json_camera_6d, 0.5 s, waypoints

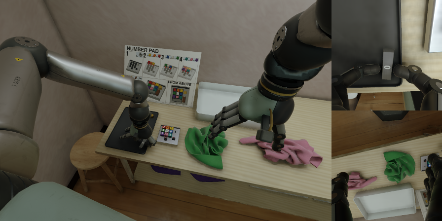R 193 64 384, 0 68 74, -93 -26 24, 126, tips 0 -75 145, 23 74 147, 0 74 147, -23 74 147. L -107 152 731, -5 66 75, 92 33 -22, 19, tips 0 19 129, 23 -102 129, 0 -17 130, -23 -103 129. Base. Camera 1456, 0 -68 -74
{"right": {"position": [0.193, 0.064, 0.384], "rotation": [-0.355, 0.688, -0.633, -0.935, -0.260, 0.241], "gripper": 0.126, "thumb": [0.000, -0.075, 0.145], "index": [0.023, 0.074, 0.147], "middle": [0.000, 0.074, 0.147], "ring": [-0.023, 0.074, 0.147]}, "left": {"position": [-0.107, 0.152, 0.731], "rotation": [0.393, -0.676, 0.623, 0.918, 0.327, -0.225], "gripper": 0.019, "thumb": [0.000, 0.019, 0.129], "index": [0.023, -0.102, 0.129], "middle": [0.000, -0.017, 0.130], "ring": [-0.023, -0.103, 0.129]}, "base": [0.000, 0.000, 0.000]}

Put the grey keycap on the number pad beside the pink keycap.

{"right": {"position": [0.193, 0.064, 0.384], "rotation": [-0.355, 0.688, -0.633, -0.935, -0.260, 0.242], "gripper": 0.126, "thumb": [0.000, -0.075, 0.145], "index": [0.023, 0.074, 0.147], "middle": [0.000, 0.074, 0.147], "ring": [-0.023, 0.074, 0.147]}, "left": {"position": [-0.107, 0.152, 0.732], "rotation": [0.393, -0.676, 0.623, 0.918, 0.326, -0.225], "gripper": 0.007, "thumb": [0.000, 0.014, 0.128], "index": [0.023, -0.102, 0.129], "middle": [0.000, -0.011, 0.130], "ring": [-0.023, -0.103, 0.129]}, "base": [0.000, 0.000, 0.000]}
